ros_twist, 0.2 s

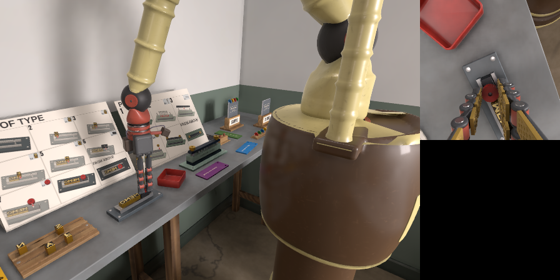R 482 299 910, 1 1 -100, -94 34 -1, 23. Base. Camera -107 710 1332, 57 -73 -36, -78 -62 2

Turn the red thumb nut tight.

twist: {linear: {x: 0.000, y: 0.000, z: 0.000}, angular: {x: 0.01, y: 0.01, z: -2.18}}
gripper: {position: 0.013}
cmd_vel: {linear: {x: 0.000, y: 0.000}, angular: {z: 0.00}}
